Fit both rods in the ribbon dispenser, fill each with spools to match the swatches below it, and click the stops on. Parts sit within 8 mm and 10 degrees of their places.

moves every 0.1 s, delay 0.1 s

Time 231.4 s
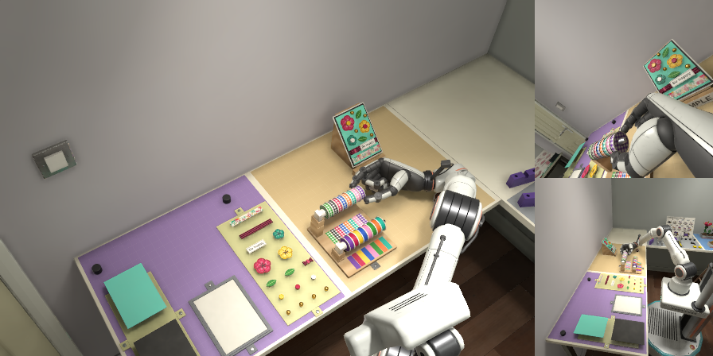C550 R568806499417513446445500584027t521533677i521598678m509564589r486561580l469559572e606744431

Rt500495500i500506500m500499502r500499502l500499502
Rt500496500m500499508r500500505
Rt500498500m500497511r500498505l500499506
R501499499m499498510r500497509l502496506
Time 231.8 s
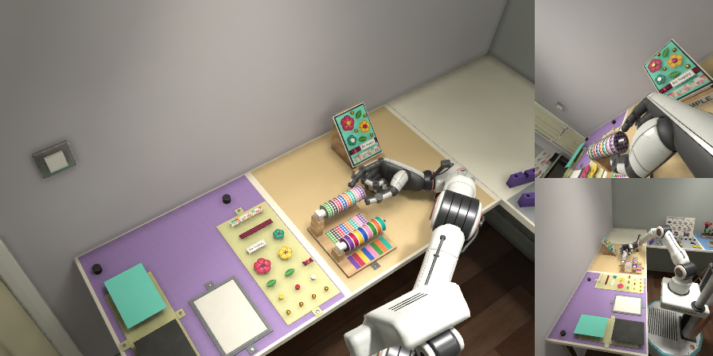C550 R568806499417513446445500584033t521528677i521604678m510562594r486561583l469558574e606744431

R505498502m499500508l501498508
R510496506r500501505
R516495509r500500503l500501504
R519494512501500500500t500504500i500495500m500500502r500499503l501500503
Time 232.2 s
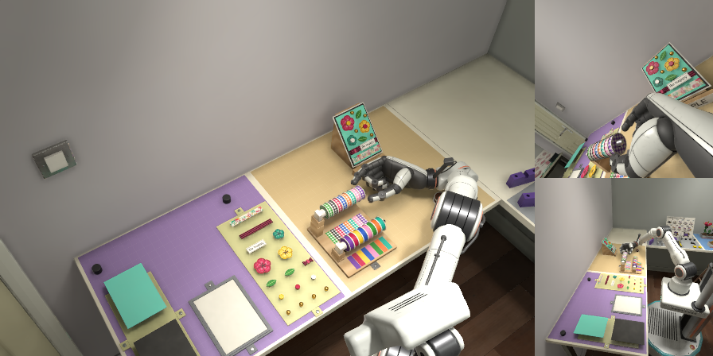C550 R571805502417513446445500584033t521529677i521605678m509562604r486559591l469556582e607746431

R515493515506498498500t501503500i501495499m500500501l501499501
R507492515511495496500t501507499i501492498m500500498r500500498l501500498
R499491515514493495500t501500500i500498500m500501501r500500501l500500501
R493491515515493495500t500503500i499496500m500501500r500500499l500500499
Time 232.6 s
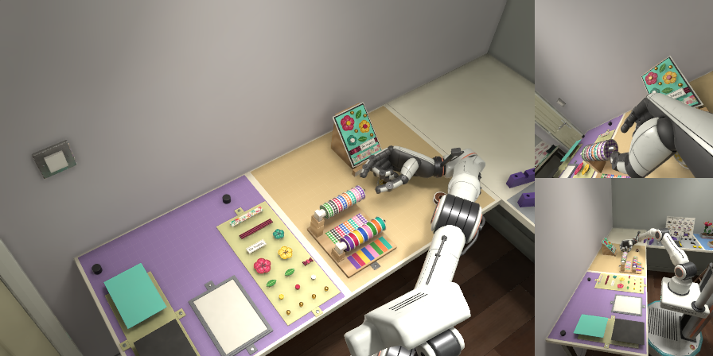C550 R577803508421522443441493580025t522534676i522598677m509561604r486557592l470556583e609752434

R487492514516493494500t500499501i499502501m500500502r500500502l500500502
R483492512516493494500m500500501
R478493511516493495500
R473494509515493495500
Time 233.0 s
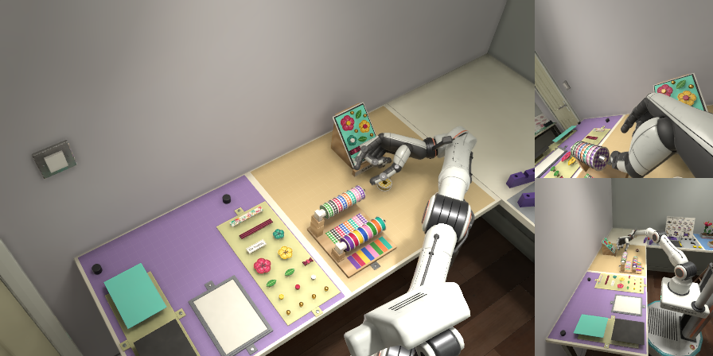C550 R572801515430543442431481570026t522533677i522600678m509562605r486557594l470556585e605757438

R468495506515493494500
R466496504516493494500
R463498501516493495500
R459498498516493495500
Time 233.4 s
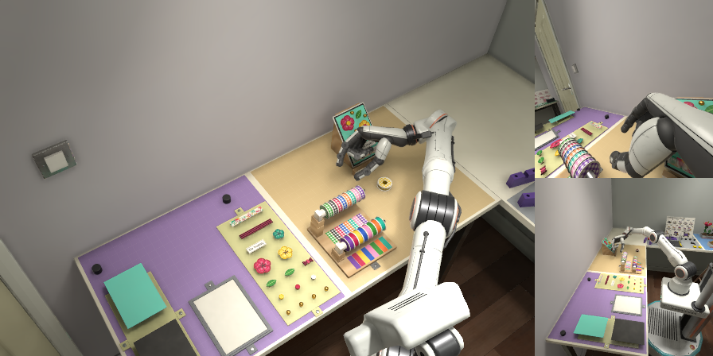C550 R559801518441561447421473556027t522533677i521600678m509562605r486557594l470556585e597755440

R456500495516493494500
R453501493516493494500
R452503491516494494500
R451503490516494494500
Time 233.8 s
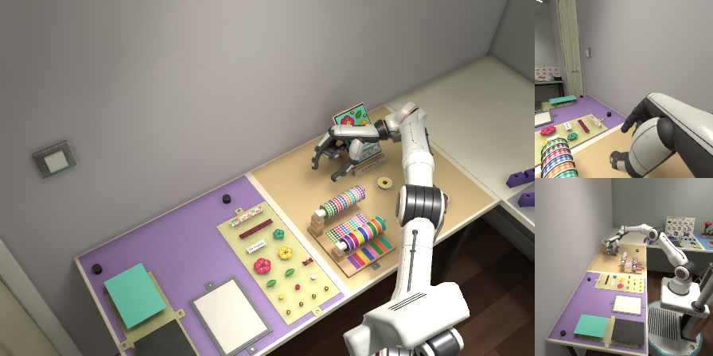C550 R540803517453577457413469539027t522533677i521600678m509562605r486557594l470556585e587745437

R450504489516493494500
R450506488516493495500
R449506487517493495500
R449506487517493494500
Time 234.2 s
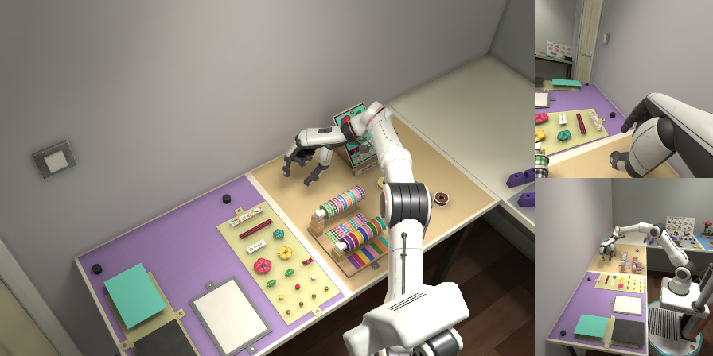C550 R518807513464589473407470522027t522533677i521600678m509562605r486557594l470556585e575734431

R450507487516493494500
R451508487516493495500
R453508487516493495500
R454507488516493495500
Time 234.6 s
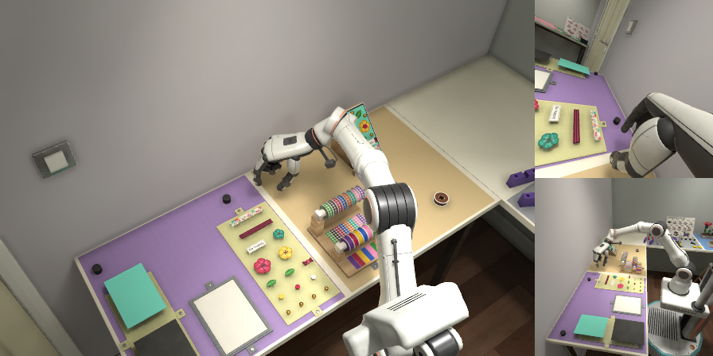C550 R497811509475596491403475505027t522533677i521600678m509562605r486557594l470556585e564727423

R457507489516493495500
R460507491517493495500
R463506492517493495500
R466505494516493495500
